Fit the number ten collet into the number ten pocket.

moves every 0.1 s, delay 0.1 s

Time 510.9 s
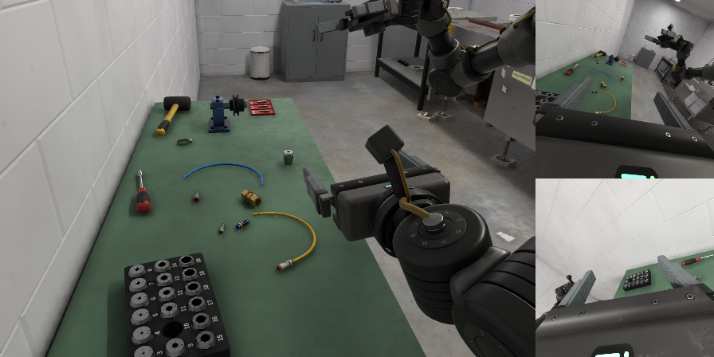C528 R538533484418507443449538577110e630575542 L530562371483507598598487518110e588583269

hold
B505500500
B517500500
B533500500
B546500500
B554500499
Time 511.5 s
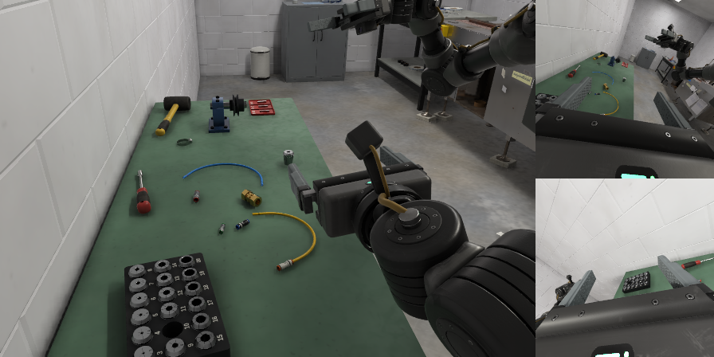C528 R527532484418507443449538577110e618575542 L519561372483507598598488518110e576583269

B556500499
B552500500
B542500500
B526500500
hold
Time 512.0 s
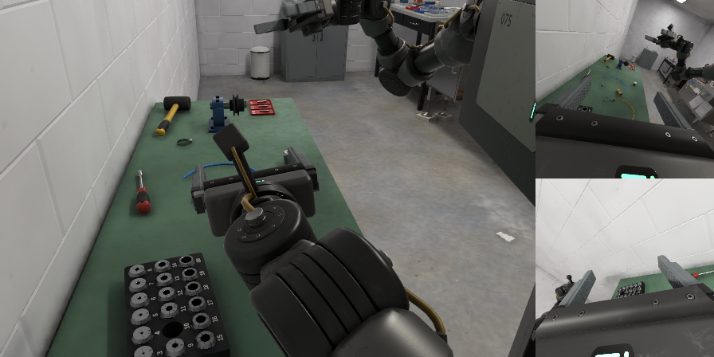C528 R501534487418507443450539577110e595575544 L493562374483507598598487518110e552583271

hold
hold
hold
hold
R498508505501501498500
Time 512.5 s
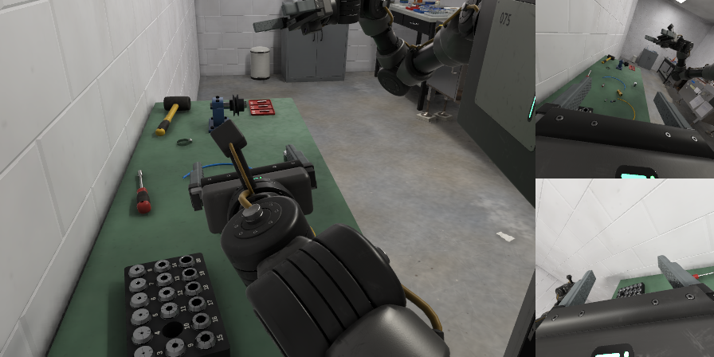C528 R503533487418507443449538577110e594575544 L495562374483507598598487518110e552583271

R502515511503502496492
R507528522506504492500
R509539531508506489485
R509548538509507486500
R508551540509507485494
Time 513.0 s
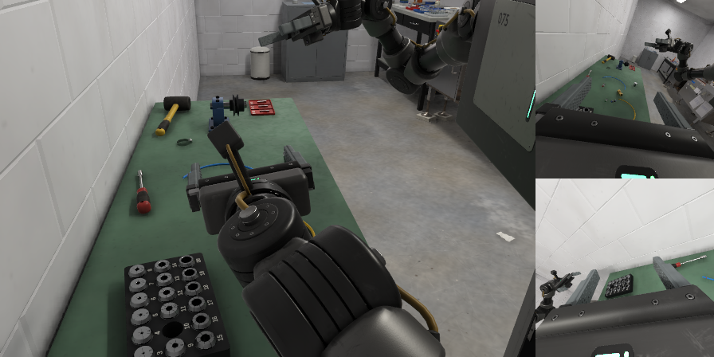C528 R505547498416523450460537584095e604574546 L495562374483507598598488518110e552583271

R508553541510508484500
R510554540510508485493
R511554539510508485500e523488505
R510556538510508485493e521486506
R509555537511508485500e514487505
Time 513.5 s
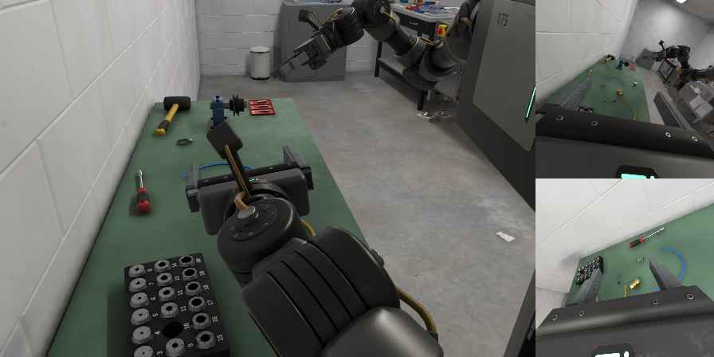C528 R509573517420550467480530593075e615570548 L495562374483507598598487518110e552583271

R509557535511508485494
R509557533511508485500
R509558531510508485493
R510559530510508485500
R509559529510508485500
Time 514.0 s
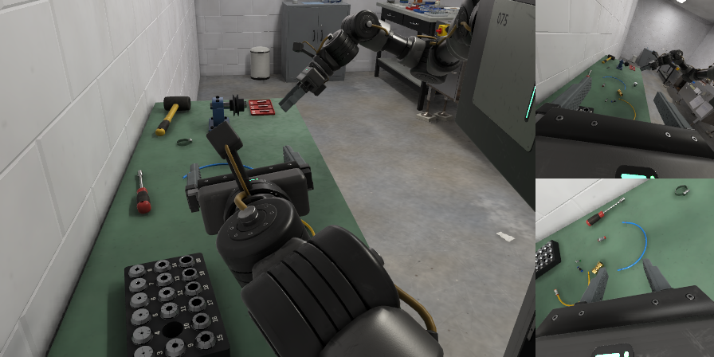C528 R513601533432572487498516599062e617569548 L495562374483507598598487518110e552583271

R509558526510508485500
R507554523510508487500
R506542517508506490500
R504528510505504493500
R502513505503502496500e494506497
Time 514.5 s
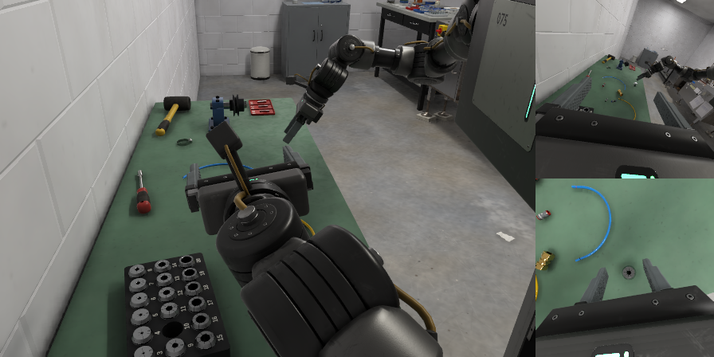C528 R516624543447585504510501600062e613570548 L494562374483507598598487518110e552583271

R502507502e497505498
hold
R500501500500501500500
hold
hold
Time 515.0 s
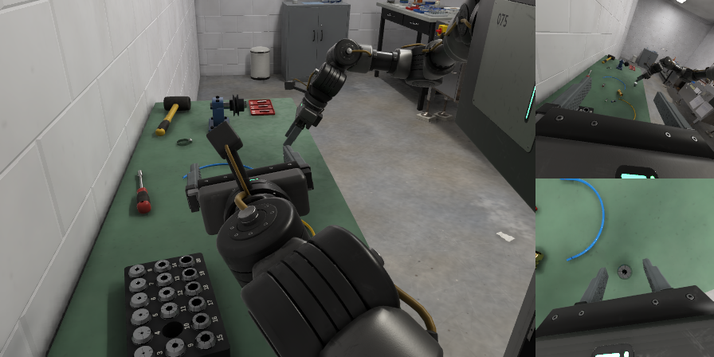C528 R517626543449586506511500599062e612572547 L495562374483507598598487518110e552583271

hold
R500503498500500500495
R499508496500500500486
R499515496
R499518497500500500489
R500516499
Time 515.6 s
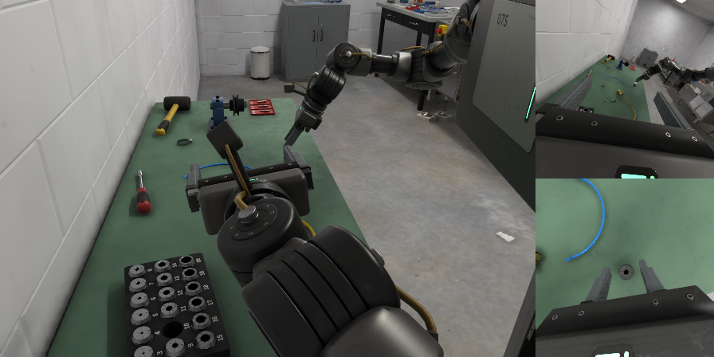C528 R516629542449586506511500599046e612575546 L495562374483507598598487518110e552583271

R500511500
R500506500
hold
hold
hold
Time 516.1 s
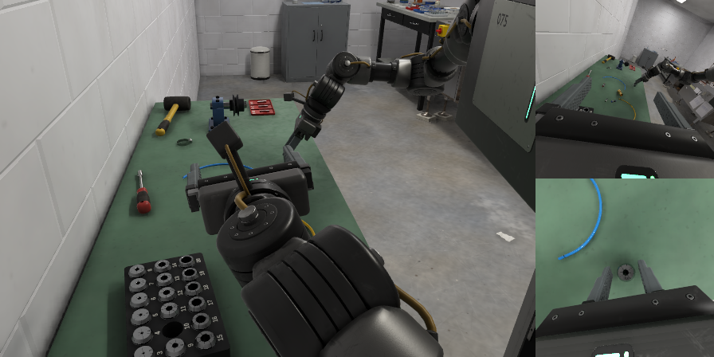C528 R516634542449586506511500599046e613577545 L495562374483507598598487518110e552583271

R500501500
R500502500500500500495
hold
R500501500
hold
R501500500500500500460
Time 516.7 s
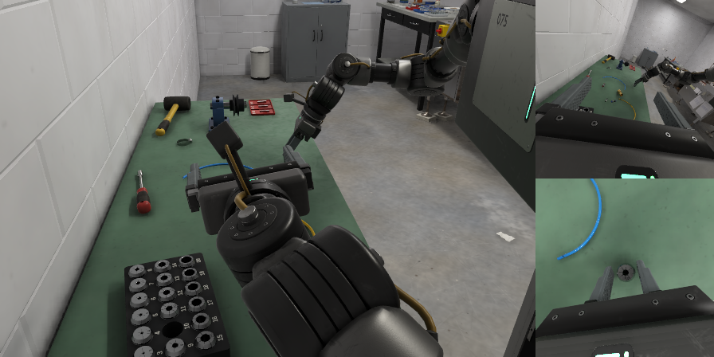C528 R516634542449586506512500599041e613577544 L495562374483507598598487518110e552583271

hold
R500500500
hold
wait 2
R500493500500498500500
R500483499500497499500
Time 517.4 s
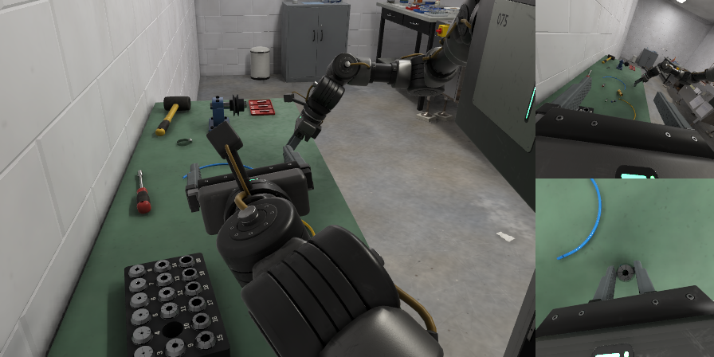C528 R516634542449586505511500599032e613577545 L494562374483507598598487518110e552583271

R500467499501494499500
R499455496501492498500e489463518
R495451484501490498500e483451521
R492457470500489497500e475452518
R488473456500488497500e469469510
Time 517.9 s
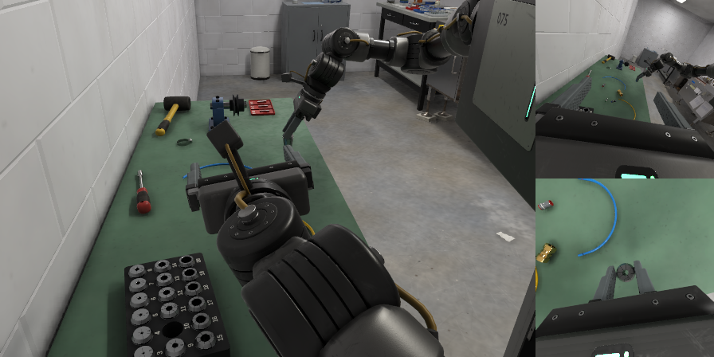C528 R515616536451587500498498600032e607560552 L495562374483507598598488518110e552583271

R484486447500488497500e460490500
R482496442500489498500e456504493
R482498441500489498500e453506490
R482499440500488498500e452505488
R482499440500488498500e450501486
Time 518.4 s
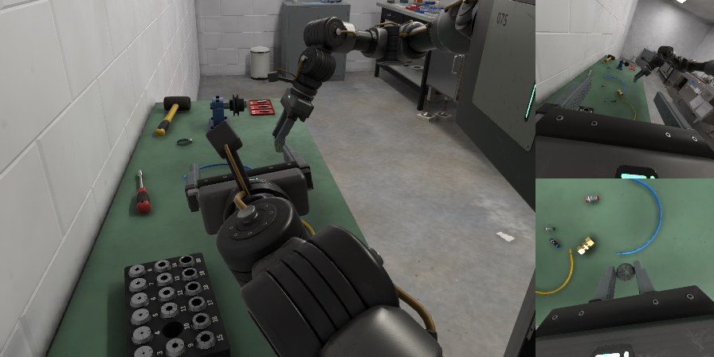C528 R507612510456589492479498598032e586559550 L494562374483507598598487518110e552583271

R482499441500488499500e451498484
R483499441500489499500e451493483
R483499441500489499500e451490481
R483499441499489499500e451488477
R482499441499488499500e452485475
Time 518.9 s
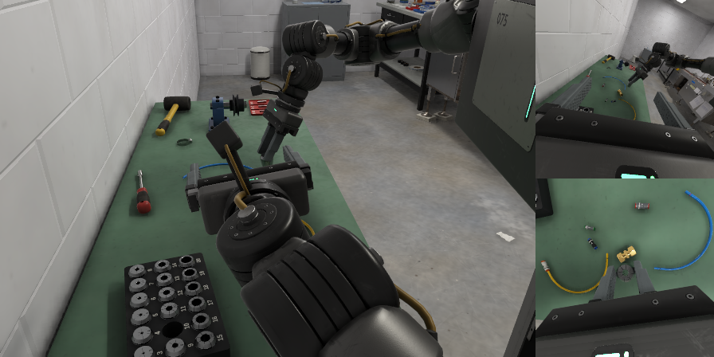C528 R499612481460590484461499592032e562556540 L494562374483507598598487518110e552583271

R482498441499488499500e453482473
R483498441500488499500e453479470
R483498441500489500500e456484466
R483499442499489500500e460491461
R483499441499489500500
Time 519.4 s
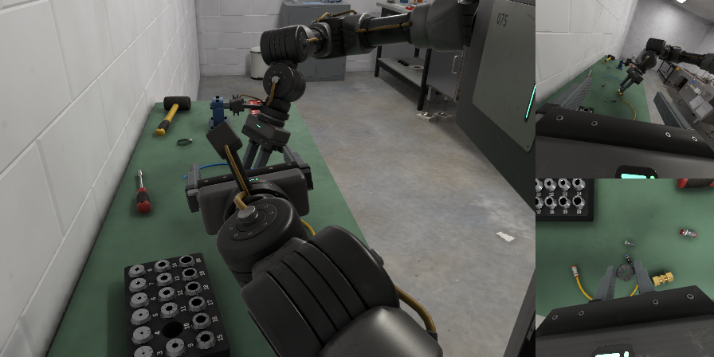C528 R490612453465590476444500583032e540548524 L494562374483507598598487518110e552583271

R483499442499488500500
R483498441499488501500
R483498442499489501500
R483498441498489501500
R483499442498489501500
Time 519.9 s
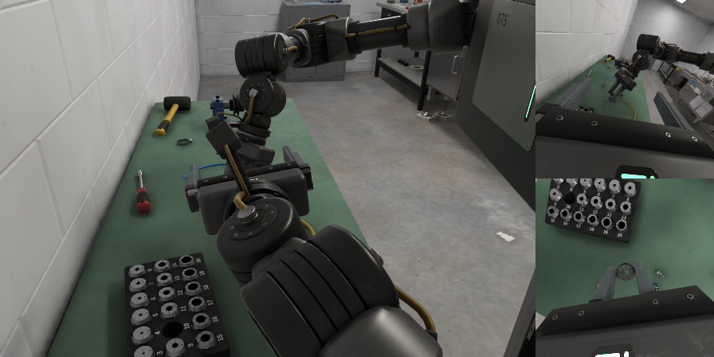C528 R481612421470590467427501569032e526549502 L494562374483507598598487518110e552583271

R483499441498489501500
R483499442499489501500
R483498441498488502500
R483498442498489502500
R483498442498489502500
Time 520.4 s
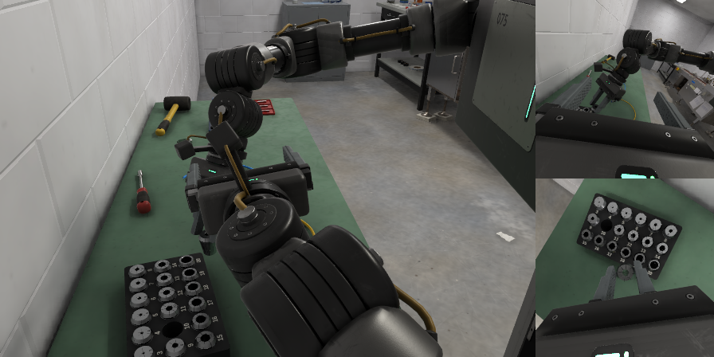C528 R474612396475588460417502555032e518549478 L494562374483507598598487518110e552583271

R483499442498489502500
R484502444498489502500
R486511452498490503500
R489520463498491503500
R493522480498494502500
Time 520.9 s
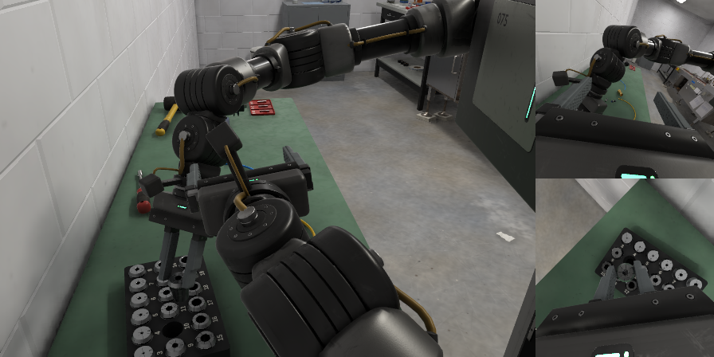C528 R467616371480587454408500539032e517547451 L494562374483507598598487518110e552583271

R497517492499497501500
R499510500499499501500
hold
R500501501
hold
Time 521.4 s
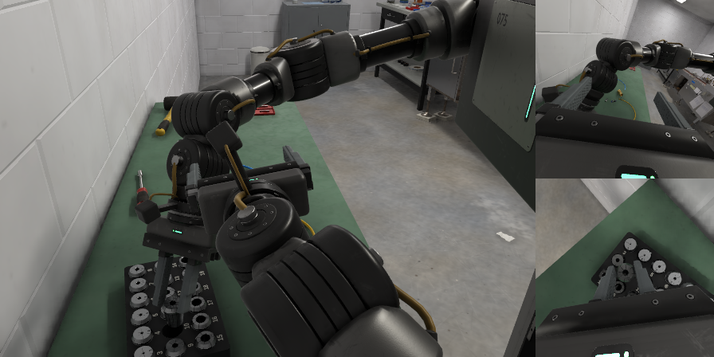C528 R466621368481586452407500537032e518550448 L494562374483507598598487518110e552583271

hold
R497502502
R494504504
R495507504
R497510502
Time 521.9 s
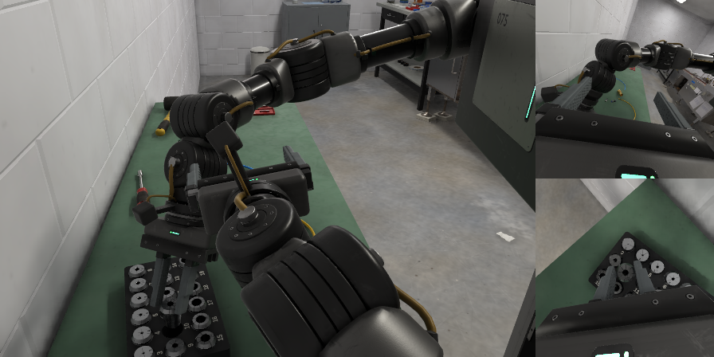C528 R464622369481586452407500537032e518550447 L494562374483507598598487518110e552583271

R500515500
R501519500
R501520500
R500517501
R500512501
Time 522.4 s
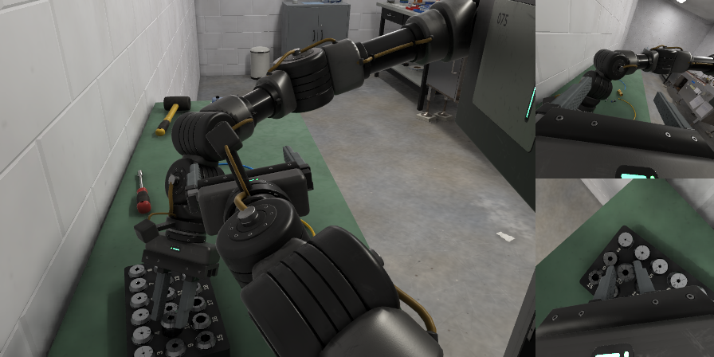C528 R464631369481586452407500537032e520555445 L494562374483507598598487518110e552583271

R500507500
R500503500
hold
R501500500
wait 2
R500500501500499500514
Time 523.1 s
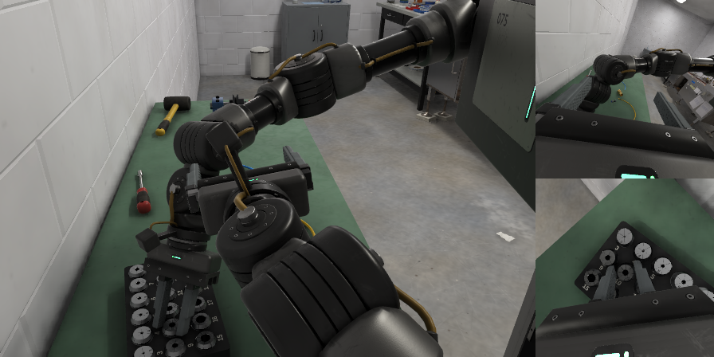C528 R464633369481586452407500537032e521556444 L494562374483507598598487518110e552583271

R500500500500499500507
hold
hold
hold
hold
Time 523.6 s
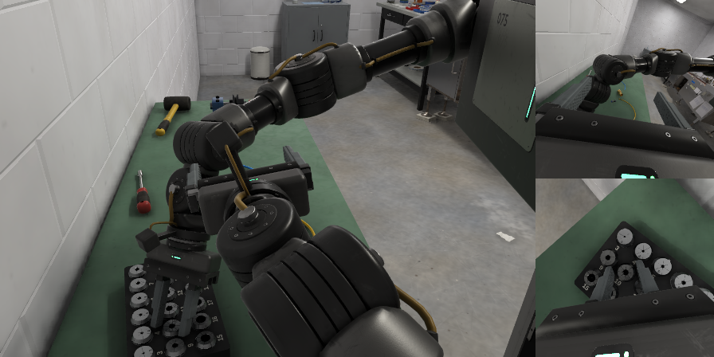C528 R464633369481586452407500536039e521556444 L494562374483507598598487518110e552583271

R500496501
R500489501
R501476503500500500509
R503463508e492485522
R506456517500500500523
R510456526
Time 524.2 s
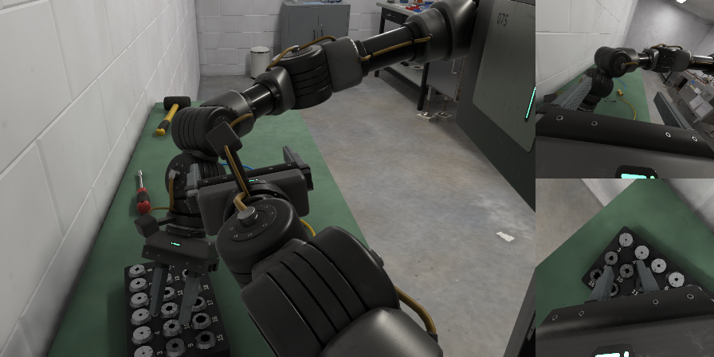C528 R465623371481586452407499536055e518551452 L494562374483507598598487518110e552583271

R511463527500500499508
R509473522
R506486512
R503494505
hold
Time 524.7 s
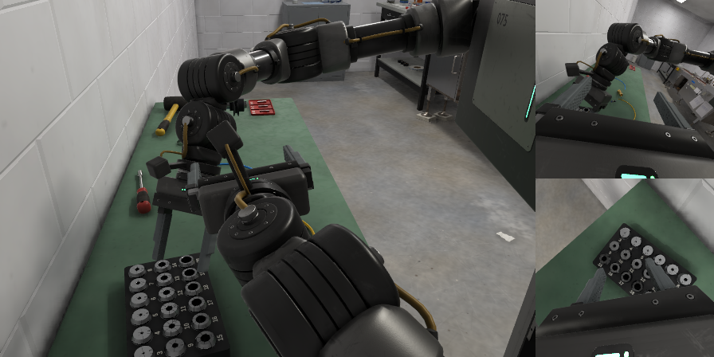C528 R469609381481586452407500536070e516546464 L495562374483507598598487518110e552583271

R500500500500500500500
hold
hold
hold
hold
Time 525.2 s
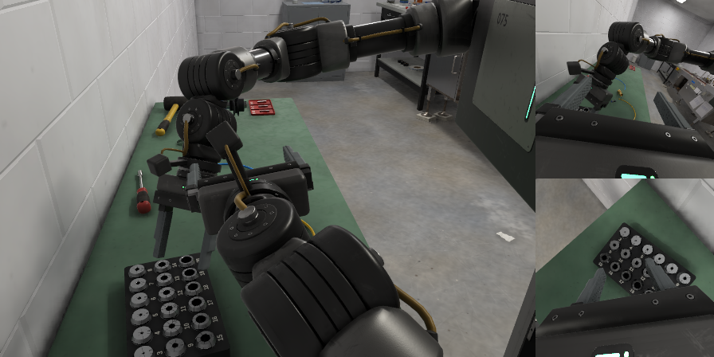C528 R469609381481586452407500536070e516546465 L495562374483507598598487518110e552583271

hold
hold
hold
hold
hold
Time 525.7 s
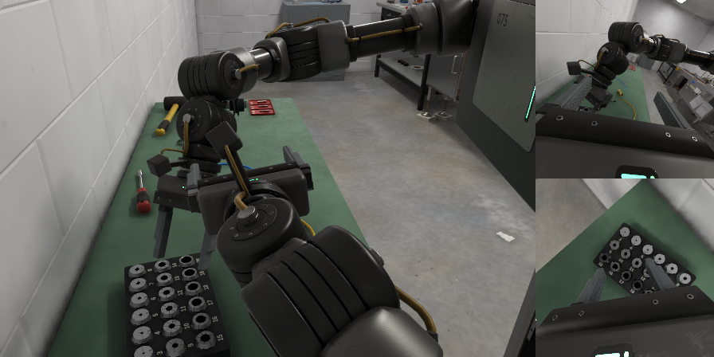C528 R469609381481586452407500536070e516546465 L494562374483507598598487518110e552583271

hold
hold
hold
hold
hold
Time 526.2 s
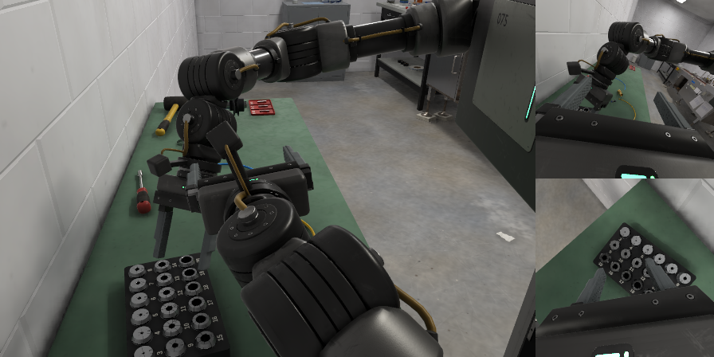C528 R469609381481586452407500536070e516546465 L495562374483507598598487518110e552583271

done
